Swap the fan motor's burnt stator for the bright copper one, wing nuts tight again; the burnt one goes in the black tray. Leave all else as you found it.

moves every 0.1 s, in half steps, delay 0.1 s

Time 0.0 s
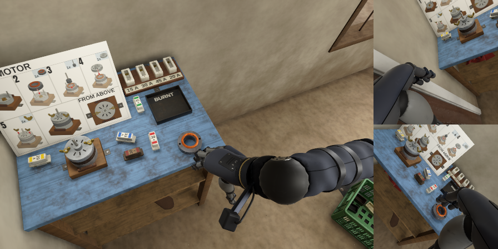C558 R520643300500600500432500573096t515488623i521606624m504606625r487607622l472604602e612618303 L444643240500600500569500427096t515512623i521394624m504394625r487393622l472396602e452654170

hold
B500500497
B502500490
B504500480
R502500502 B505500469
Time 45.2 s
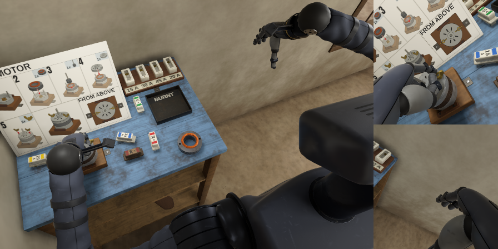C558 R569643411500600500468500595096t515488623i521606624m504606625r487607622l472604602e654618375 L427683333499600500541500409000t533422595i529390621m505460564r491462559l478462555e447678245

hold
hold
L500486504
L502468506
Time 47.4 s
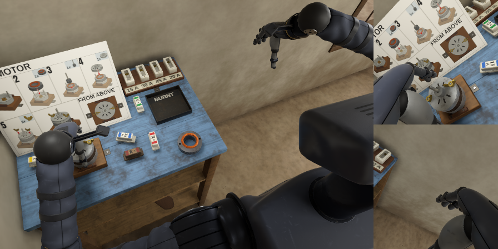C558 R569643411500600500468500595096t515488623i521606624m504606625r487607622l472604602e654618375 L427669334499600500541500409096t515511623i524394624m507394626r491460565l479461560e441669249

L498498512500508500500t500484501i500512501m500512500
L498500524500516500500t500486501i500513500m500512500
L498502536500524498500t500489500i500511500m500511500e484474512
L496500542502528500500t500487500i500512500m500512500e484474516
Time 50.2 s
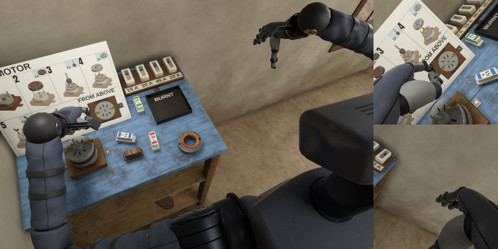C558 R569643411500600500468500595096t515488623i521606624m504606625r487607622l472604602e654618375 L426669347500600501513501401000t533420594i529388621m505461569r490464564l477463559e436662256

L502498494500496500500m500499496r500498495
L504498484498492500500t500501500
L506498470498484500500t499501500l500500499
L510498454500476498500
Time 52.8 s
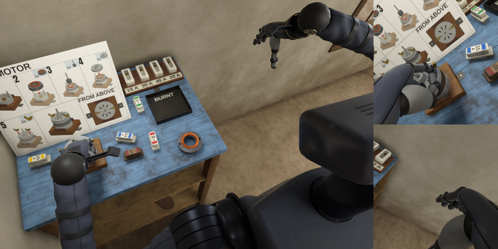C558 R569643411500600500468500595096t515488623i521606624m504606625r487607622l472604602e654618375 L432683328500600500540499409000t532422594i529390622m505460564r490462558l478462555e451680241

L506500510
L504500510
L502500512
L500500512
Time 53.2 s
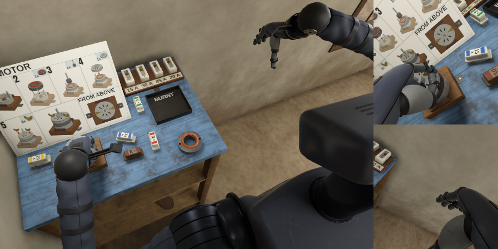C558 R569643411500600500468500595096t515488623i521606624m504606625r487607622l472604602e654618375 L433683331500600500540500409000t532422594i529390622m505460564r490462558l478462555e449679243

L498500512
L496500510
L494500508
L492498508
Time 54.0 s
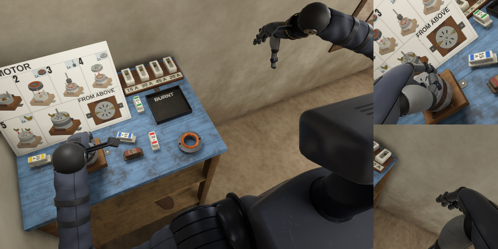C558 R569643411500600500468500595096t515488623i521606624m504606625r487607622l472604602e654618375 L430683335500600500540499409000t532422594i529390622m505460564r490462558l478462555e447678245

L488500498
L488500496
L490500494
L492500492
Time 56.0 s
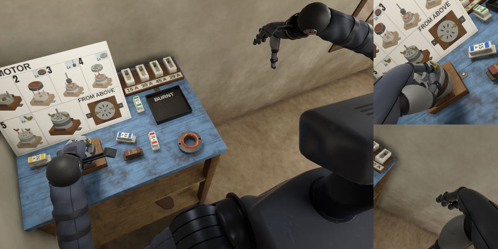C558 R569643411500600500468500595096t515488623i521606624m504606625r487607622l472604602e654618375 L430683327500600500540500409000t532422594i529390621m505460564r490462558l478462555e451680241

L510500506
L510500508
L508498510
L506498510
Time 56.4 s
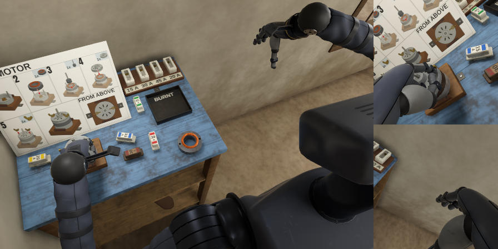C558 R569643411500600500468500595096t515488623i521606624m504606625r487607622l472604602e654618375 L432683329500600500540499409000t532422594i529390621m505460564r490462558l478462555e450680242

L504500510
L502500510
L500500512
L498500512
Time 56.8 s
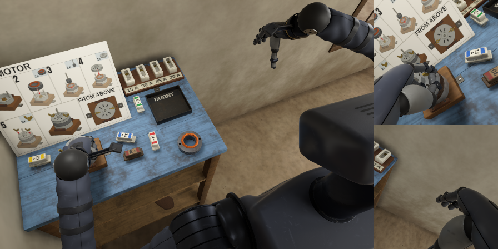C558 R569643411500600500468500595096t515488623i521606624m504606625r487607622l472604602e654618375 L433683331500600500540499409000t532422594i529390621m505460564r490462558l478462555e449679243

L496498510
L496500510
L494500510
L492500508
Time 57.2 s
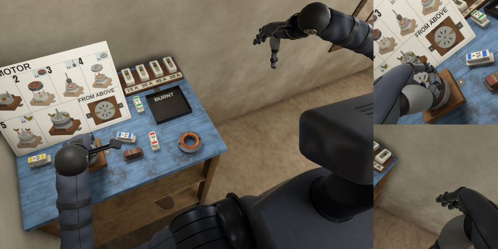C558 R569643411500600500468500595096t515488623i521606624m504606625r487607622l472604602e654618375 L432683333500600500540499409000t532422594i529390621m505460564r490462558l478462555e448678245

L492500504
L490500504
L488498502
L488498498
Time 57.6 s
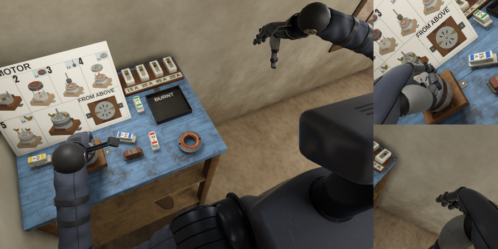C558 R569643411500600500468500595096t515488623i521606624m504606625r487607622l472604602e654618375 L430683335500600500540499409000t532422594i529390621m505460564r490462558l478462555e447677246

L490500496
L490500496
L492500494
L492500492
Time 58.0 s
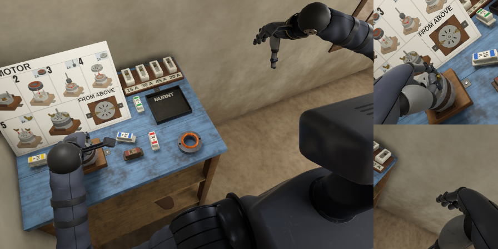C558 R569643411500600500468500595096t515488623i521606624m504606625r487607622l472604602e654618375 L428683334500600500540500409000t532422594i529390621m505460564r490462558l478462555e447677245

L494500490
L494500490
L496500488
L498500488
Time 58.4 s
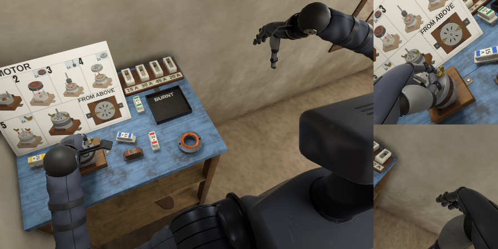C558 R569643411500600500468500595096t515488623i521606624m504606625r487607622l472604602e654618375 L426683332500600500540500409000t532422594i529390621m505460564r490462558l478462555e448678244

L500500488
L502498490
L504498490
L506500490
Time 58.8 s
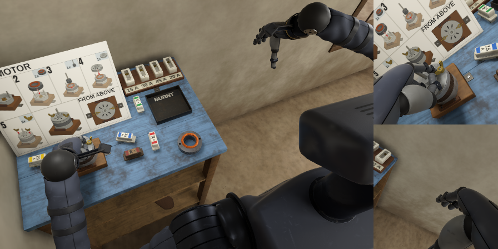C558 R569643411500600500468500595096t515488623i521606624m504606625r487607622l472604602e654618375 L426683330500600500540500409000t532422594i529390621m505460564r490462558l478462555e449678243

L506500490
L508500492
L510500494
L510500496
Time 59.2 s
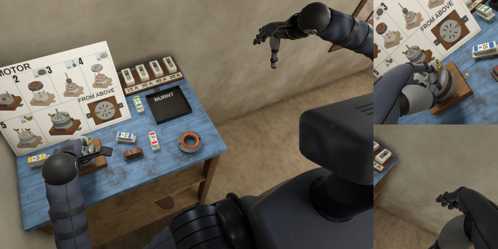C558 R569643411500600500468500595096t515488623i521606624m504606625r487607622l472604602e654618375 L427683328500600500540500409000t532422594i529390621m505460564r490462558l478462555e450679241

L512500498
L512500500
L512500502
L510500506
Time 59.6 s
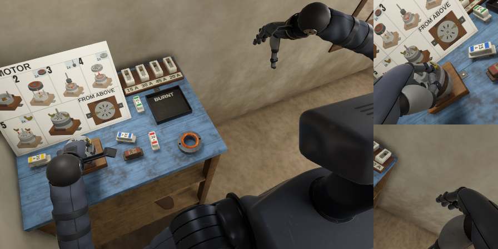C558 R569643411500600500468500595096t515488623i521606624m504606625r487607622l472604602e654618375 L430683327500600500540500409000t532422594i529390621m505460564r490462558l478462555e451680241

L508498508
L508498508
L508498510
L506500510
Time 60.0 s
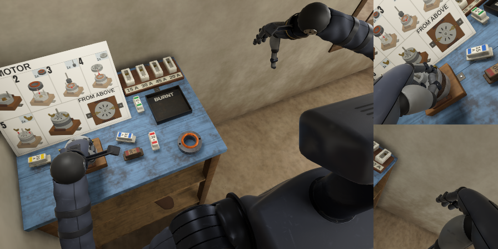C558 R569643411500600500468500595096t515488623i521606624m504606625r487607622l472604602e654618375 L432683329500600500540499409000t532422594i529390621m505460564r490462558l478462555e450680242

L504500510
L502500510
L500500512
L498500512
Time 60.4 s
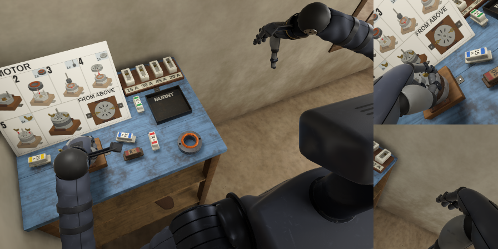C558 R569643411500600500468500595096t515488623i521606624m504606625r487607622l472604602e654618375 L433683331500600500540499409000t532422594i529390621m505460564r490462558l478462555e449679243

L496498510
L496500510
L494500510
L492500508
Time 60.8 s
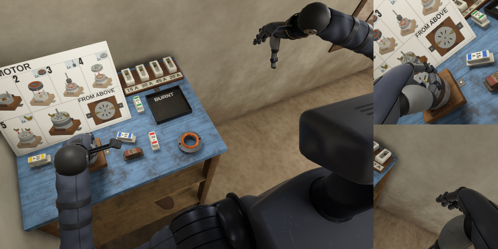C558 R569643411500600500468500595096t515488623i521606624m504606625r487607622l472604602e654618375 L432683333500600500540499409000t532422594i529390621m505460564r490462558l478462555e448678245

L490500504
L490500502
L488500500
L488500500
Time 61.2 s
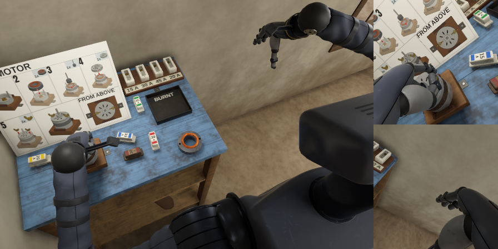C558 R569643411500600500468500595096t515488623i521606624m504606625r487607622l472604602e654618375 L430683335501600500540499409000t532422594i529390621m505460564r490462558l478462555e447677246

L490500498
L490498494
L492500492
L494500492
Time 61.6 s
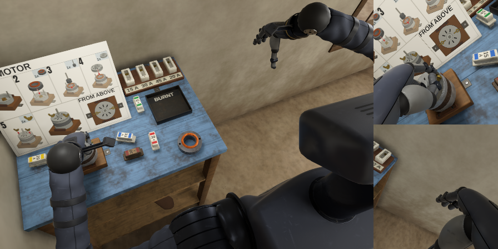C558 R569643411500600500468500595096t515488623i521606624m504606625r487607622l472604602e654618375 L428683334500600500540500409000t532422594i529390621m505460564r490462558l478462555e447677245

L496500496
hold
L500500500
hold
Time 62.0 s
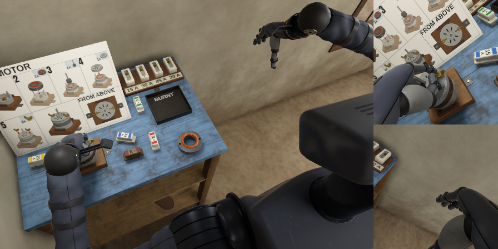C558 R569643411500600500468500595096t515488623i521606624m504606625r487607622l472604602e654618375 L427683333500600500540500409000t532422594i529390621m505460564r490462558l478462555e447677245

L500496500
L502482504
L502466506
L502450504
L502442502
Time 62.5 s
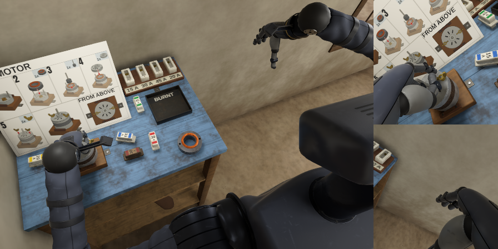C558 R569643411500600500468500595096t515488623i521606624m504606625r487607622l472604602e654618375 L427679334500600500540500409000t532422594i529390621m505460564r490462558l478462555e445675246

L500450500
L500466500
hold
L500496500
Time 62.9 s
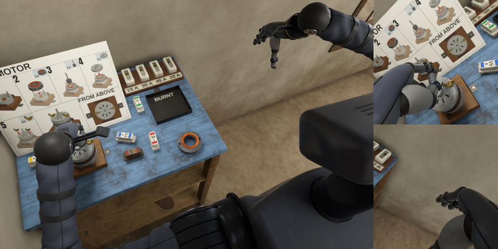C558 R569643411500600500468500595096t515488623i521606624m504606625r487607622l472604602e654618375 L427669334500600500540500409000t532422594i529390621m505460564r490462558l478462555e441669249

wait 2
Lt500500501
Lt500509511i499501501m500501507
Lt496537528i497502502m500496532r500500502
Lt490562530i495506503m500473553r500500504l501500502
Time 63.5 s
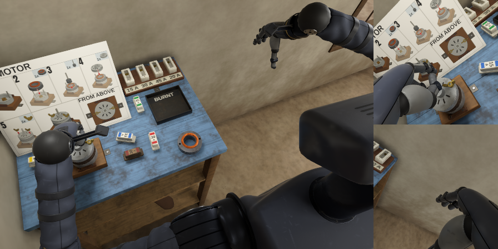C558 R569643411500600500468500595096t515488623i521606624m504606625r487607622l472604602e654618375 L427668334500600500540500409000t533424597i529390622m505460566r490462558l478462555e440669249

Lt487566518i496504502m500441550r500498506
Lt488547504m501447527l501499504
Lt492528497m501469506r500499503
Lt495517496m501483499
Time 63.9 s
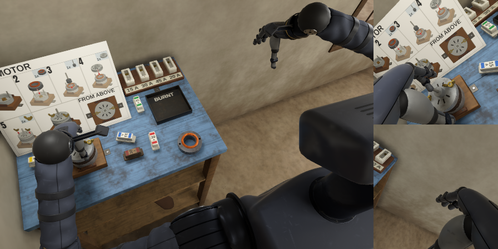C558 R569643411500600500468500595096t515488623i521606624m504606625r487607622l472604602e654618375 L427669334500600500540500409078t520495627i524394624m506411626r490461564l479462557e440669249

Lr500499501
Lr500499501l500500501
L500500502500502500500t500493501i500506501m500507500
L498500510500506500500t500489501i500512501m500512500
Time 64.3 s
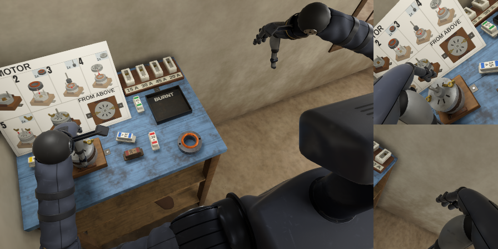C558 R569643411500600500468500595096t515488623i521606624m504606625r487607622l472604602e654618375 L427669334500600500540500409096t515511623i524394624m507394625r490460566l479461559e440669249

L498500522500514502500t500486501i500513501m500512500
L496502534500522502500t500489500i500511500m500512500
L496500540502526500500t500489500i500511500m500512500
L496500540502526500500t500489500i500510500m500512500
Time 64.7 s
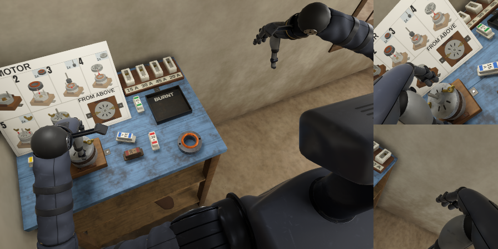C558 R569643411500600500468500595096t515488623i521606624m504606625r487607622l472604602e654618375 L426669338500600499531500405072t515496625i524409626m506409625r490460566l479461560e439666251

L496500536502524500500t500489500i500511500m500512500
L498502526500518500500t500490500i500512500m500512500
L498502518500510500500t500491500i500512500m500511500
Lt500491500i500506500m500505500
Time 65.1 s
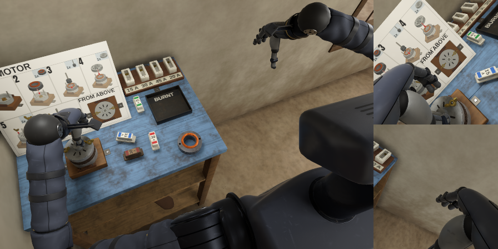C558 R569643411500600500468500595096t515488623i521606624m504606625r487607622l472604602e654618375 L426669346500600500514500401043t515483625i524424626m506425625r490460566l479461560e436663255

L500498502t500497500i500505500m500504500
Lt500496500
Lt500496499i500504499m500503499
L500506500t500498500i500501500m500501500
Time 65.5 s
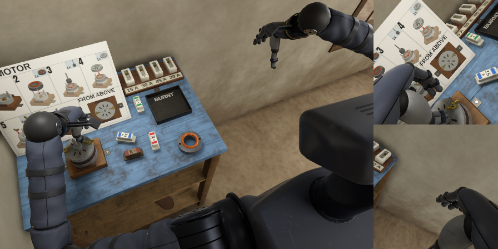C558 R569643411500600500468500595096t515488623i521606624m504606625r487607622l472604602e654618375 L425669347500600500513500401029t515476625i524432626m506432625r490460566l479461560e436662256

L502526500502494500500
L502544498502488500500i500499500m500499500
L502554498500488500500
L500554500500492500500
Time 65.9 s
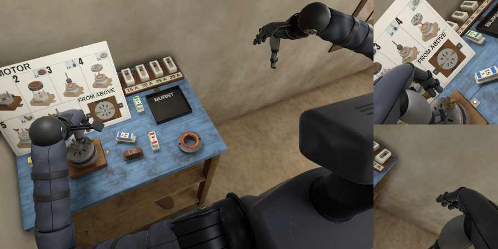C558 R569643411500600500468500595096t515488623i521606624m504606625r487607622l472604602e654618375 L426674347500600501517501401026t515474625i524433626m506433625r490460566l479461560e437665255

L500544500
L500528500
L500514500
hold
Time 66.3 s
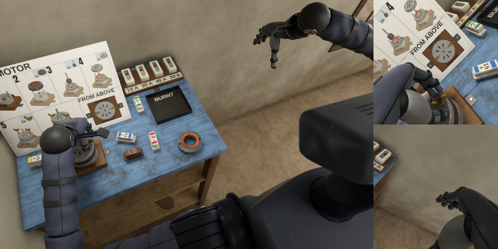C558 R569643411500600500468500595096t515488623i521606624m504606625r487607622l472604602e654618375 L426683347500600501521501402026t515474625i524433625m506433625r490460566l479461560e440670252

hold
Lt500493499i500505500m500504500
hold
Lt500494500i500505500m500504500
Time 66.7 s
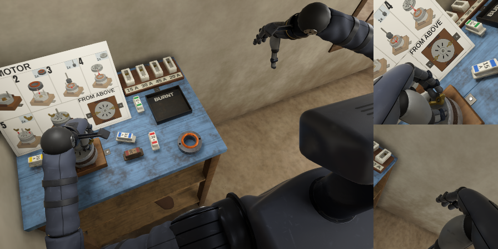C558 R569643411500600500468500595096t515488623i521606624m504606625r487607622l472604602e654618375 L426684347500600501521501402021t515471624i524436625m506435625r490460566l479461560e440670252

Lt500497500i500505500m500504500
Lt500497500i500505500m500504500
Lt500496500i500505500m500505500
Lt500496500i500505500m500505500
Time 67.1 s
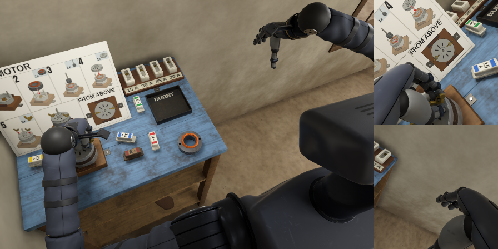C558 R569643411500600500468500595096t515488623i521606624m504606625r487607622l472604602e654618375 L426684347500600501521501402011t515466624i524442626m506440625r490460566l479461560e440670252

Lt500501500i500501500m500505500
Lm500505500
Lt500497499i499503499m500500499
Lt501491498i499505499m500500499r500500499l500499499
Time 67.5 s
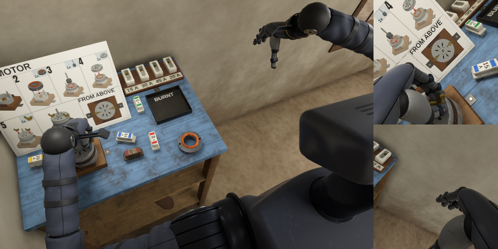C558 R569643411500600500468500595096t515488623i521606624m504606625r487607622l472604602e654618375 L426684347500600501521501402008t515467625i524443626m506445626r490460566l479461560e440670252

Lr500500497l501500497
Lm500502499l501500497
Li499505498r500500497
L500500500r500500497l500500498
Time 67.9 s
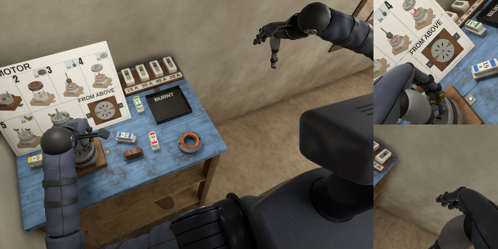C558 R569643411500600500468500595096t515488623i521606624m504606625r487607622l472604602e654618375 L426684347500600501521501402006t515465624i524443626m507444625r490460563l479461557e441670252

Lr500500497
Ll500499498
Lt501493498r500499498
L500498500l500499499
L500496500l500499499
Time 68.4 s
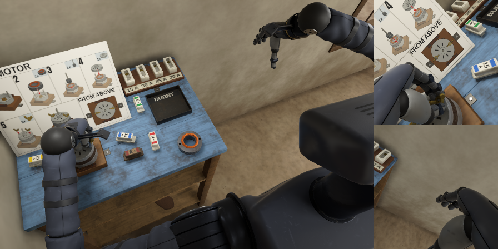C558 R569643411500600500468500595096t515488623i521606624m504606625r487607622l472604602e654618375 L426684347500600501521501402006t515465624i525443626m507444625r490459560l479460554e441670252

L500496500t501492498m499503499r499499499l500499499
Li498506498r499499498
L500498500l500500499
L500498500t502492498m500502499
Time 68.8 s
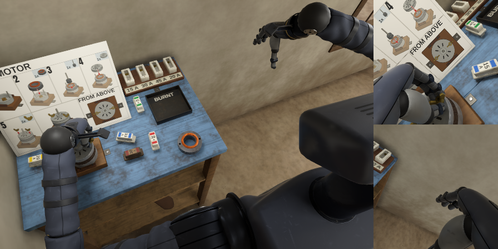C558 R569643411500600500468500595096t515488623i521606624m504606625r487607622l472604602e654618375 L426683347500600501521501402006t515465624i524443626m506444625r490458558l478459553e440670252

hold
L500496500
L500486500r500499499
L500472498l500499499
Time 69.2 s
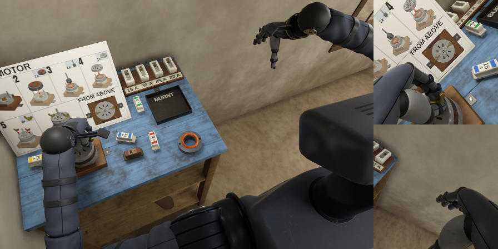C558 R569643411500600500468500595096t515488623i521606624m504606625r487607622l472604602e654618375 L426683347500600501521501402006t515465625i524443626m506445625r490458558l478459552e440670252

L502450498
L504440488
L510458454500504500500
L516488424500508500500
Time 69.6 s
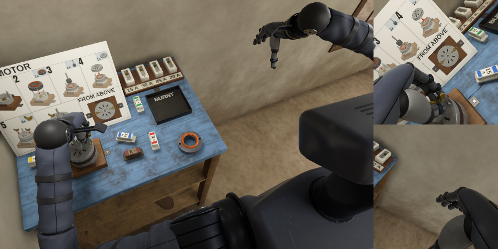C558 R569643411500600500468500595096t515488623i521606624m504606625r487607622l472604602e654618375 L426674346499600501521501402006t515465625i524443626m506445625r490457557l478458552e438665254

L518518410500508498500
L518542408498508498500
L518558412498508500500
L516566426498506500500t500492497
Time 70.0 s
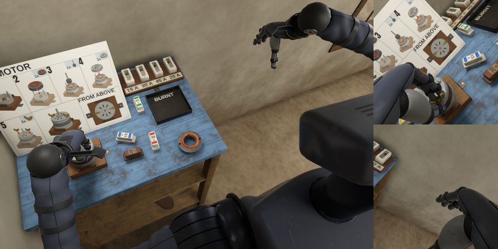C558 R569643410500600500468500595096t515488623i521606624m504606625r487607622l472604602e654618375 L430676328500600501515501401006t515465625i524443626m506445625r490457557l478458552e446675243

L510574450498504500500
L506582474
L502584490
L500580498
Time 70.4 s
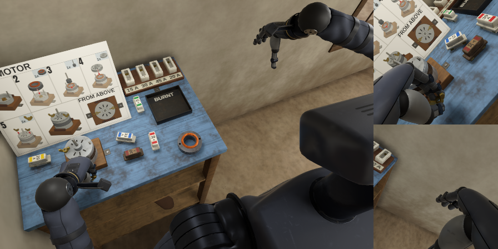C558 R569643410500600500468500595096t515488623i521606624m504606625r487607622l472604602e654618375 L432691317500600501512501401005t514464624i524443626m506444625r490457557l478458552e461686233

L500564500
L502546500
L500530500
L500520500
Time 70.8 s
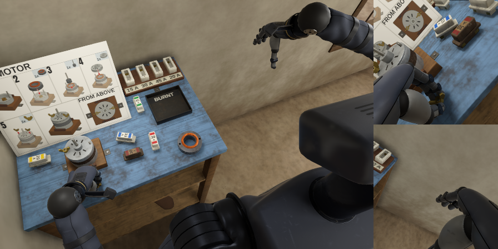C558 R569643411500600500468500595096t515488623i521606624m504606625r487607622l472604602e654618375 L432705317500600500512500401005t514464624i524443626m506444625r490457557l478458552e468690231

L500510500
hold
hold
Lt502493498
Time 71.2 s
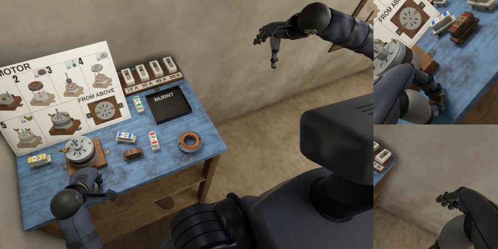C558 R569643411500600500468500595096t515488623i521606624m504606625r487607622l472604602e654618375 L432707317500600501512501401005t514464624i524444626m506444625r490457557l478458552e469691230

L500502498t501497499i500502499m500501500
L500500498t500501500i500499500m500499500
L500500500t500502500i500498500m500498500
L500498500t500503500i500497500m500497500
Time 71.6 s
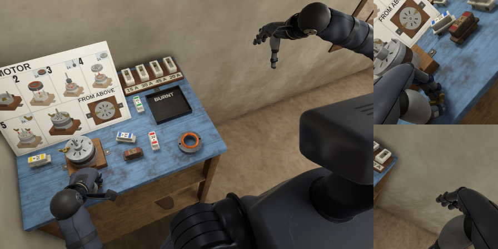C558 R569643411500600500468500595096t515488623i521606624m504606625r487607622l472604602e654618375 L432707317500600501512501401008t514466624i524443626m506444625r490457557l478458552e469691230

L500494500t500504500i500496500m500496500
L500478500t500507500i500490500m500491500r500502502l500501501
L500458502t501505500i500492500r500502504l501503503
L496434504r500503504l500501503e464484518
